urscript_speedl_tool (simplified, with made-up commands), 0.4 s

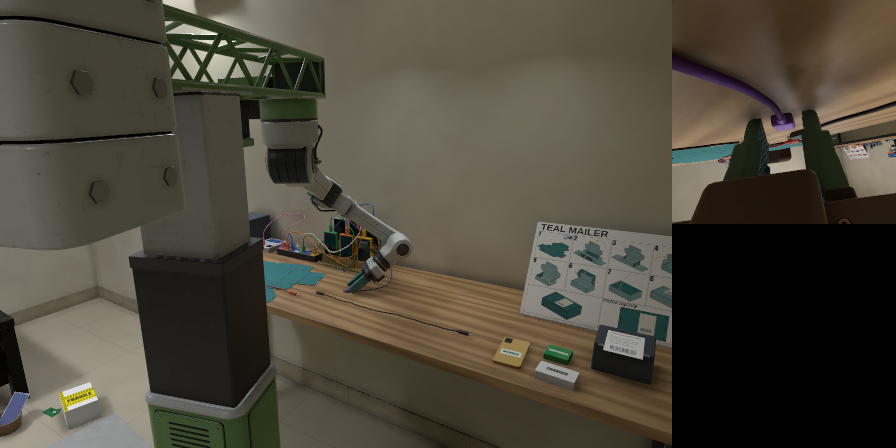R 42 607 1476, -76 64 -7, 9 0 -100, 29. Base. Camera 626, -1 25 97, 100 3 0

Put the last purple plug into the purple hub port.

speedl(in_tool([0.000, 0.000, 0.000, 0.00, -0.01, 0.00]), a=5)
rq_move(255)
set_base([0.000, 0.000, 0.000])
